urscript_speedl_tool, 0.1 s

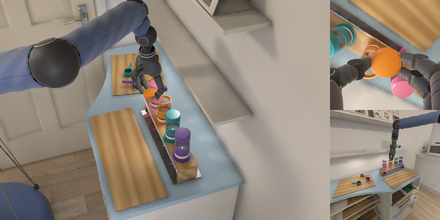R -65 916 1146, 3 100 7, -75 -3 66, 47, tips 0 -34 176, 15 35 178, -15 35 178. Camera 1152, -1 66 75, 100 1 0

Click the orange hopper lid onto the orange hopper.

speedl(in_tool([-0.134, -0.083, 0.028, 0.00, 0.00, 0.00]), a=5)
rq_move(202)
set_thumb([0.000, 0.000, 0.000])
set_index([0.000, 0.000, 0.000])
set_middle([0.000, 0.000, 0.000])
